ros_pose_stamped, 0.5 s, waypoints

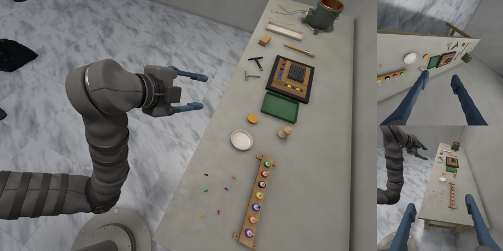R 425 -89 408, 57 59 -57, 82 -49 31, 124. L 626 347 305, 77 27 -58, 30 65 70, 57. Camera 505 76 667, 17 44 -88, 96 -28 4
right_pose: {position: {x: 0.4246, y: -0.0892, z: 0.4083}, orientation: {x: -0.734, y: -0.498, z: -0.452, w: 0.094}}
right_gripper: {position: 0.1240}
left_pose: {position: {x: 0.6260, y: 0.3467, z: 0.3049}, orientation: {x: 0.302, y: 0.835, z: 0.291, w: 0.357}}
left_gripper: {position: 0.0572}

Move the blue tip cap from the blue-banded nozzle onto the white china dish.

right_pose: {position: {x: 0.4246, y: -0.0890, z: 0.4085}, orientation: {x: -0.734, y: -0.498, z: -0.453, w: 0.094}}
left_pose: {position: {x: 0.6719, y: 0.2207, z: 0.2510}, orientation: {x: 0.726, y: 0.518, z: 0.428, w: 0.146}}
left_gripper: {position: 0.0251}
